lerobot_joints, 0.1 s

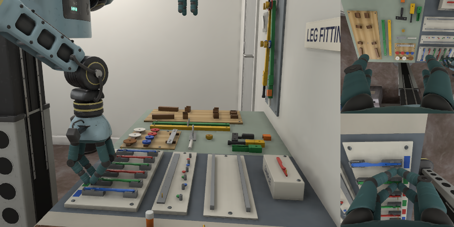R joints 64 86 -114 128 53 -54 -125, 263 -329 31, 0 0 -100, -100 1 0, 0, tips 19 -7 130, 19 7 130, -19 8 130, -19 -8 130. L joints 114 39 -92 102 -68 99 -25, 434 125 404, 0 0 -100, 0 -100 0, 112, tips 19 66 131, 19 -66 131, -19 -66 131, -19 66 131. Torso joints 795. Base. Camera 515 -957 316, -13 97 -23, 99 13 -1
{"right_j1.pos": 64.0, "right_j2.pos": 86.2, "right_j3.pos": -113.7, "right_j4.pos": 127.7, "right_j5.pos": 53.0, "right_j6.pos": -54.0, "right_j7.pos": -125.0, "right_grip.pos": 0, "right_thumb_x.pos": 18.7, "right_thumb_y.pos": -6.9, "right_thumb_z.pos": 130.3, "right_index_x.pos": 18.6, "right_index_y.pos": 6.8, "right_index_z.pos": 130.4, "right_middle_x.pos": -18.6, "right_middle_y.pos": 7.6, "right_middle_z.pos": 130.3, "right_ring_x.pos": -18.6, "right_ring_y.pos": -7.6, "right_ring_z.pos": 130.4, "left_j1.pos": 114.4, "left_j2.pos": 38.7, "left_j3.pos": -92.0, "left_j4.pos": 102.3, "left_j5.pos": -68.4, "left_j6.pos": 98.8, "left_j7.pos": -25.0, "left_grip.pos": 100, "left_thumb_x.pos": 18.6, "left_thumb_y.pos": 66.1, "left_thumb_z.pos": 131.0, "left_index_x.pos": 18.6, "left_index_y.pos": -66.1, "left_index_z.pos": 131.0, "left_middle_x.pos": -18.6, "left_middle_y.pos": -66.1, "left_middle_z.pos": 131.0, "left_ring_x.pos": -18.6, "left_ring_y.pos": 66.1, "left_ring_z.pos": 131.0, "t1.pos": 795.5, "forward.pos": 0.0, "left.pos": 0.0, "turn_left.pos": 0.0}

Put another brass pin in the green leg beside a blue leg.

{"right_j1.pos": 64.3, "right_j2.pos": 86.7, "right_j3.pos": -113.3, "right_j4.pos": 128.0, "right_j5.pos": 53.7, "right_j6.pos": -54.4, "right_j7.pos": -125.2, "right_grip.pos": 0, "right_thumb_x.pos": 18.7, "right_thumb_y.pos": -5.1, "right_thumb_z.pos": 130.4, "right_index_x.pos": 18.6, "right_index_y.pos": 4.4, "right_index_z.pos": 129.4, "right_middle_x.pos": -18.6, "right_middle_y.pos": 5.1, "right_middle_z.pos": 129.2, "right_ring_x.pos": -18.6, "right_ring_y.pos": -5.2, "right_ring_z.pos": 129.4, "left_j1.pos": 114.4, "left_j2.pos": 38.7, "left_j3.pos": -92.0, "left_j4.pos": 102.4, "left_j5.pos": -68.4, "left_j6.pos": 98.8, "left_j7.pos": -25.0, "left_grip.pos": 100, "left_thumb_x.pos": 18.6, "left_thumb_y.pos": 66.1, "left_thumb_z.pos": 131.0, "left_index_x.pos": 18.6, "left_index_y.pos": -66.1, "left_index_z.pos": 131.0, "left_middle_x.pos": -18.6, "left_middle_y.pos": -66.1, "left_middle_z.pos": 131.0, "left_ring_x.pos": -18.6, "left_ring_y.pos": 66.1, "left_ring_z.pos": 131.0, "t1.pos": 795.5, "forward.pos": -0.1, "left.pos": 0.0, "turn_left.pos": 0.0}
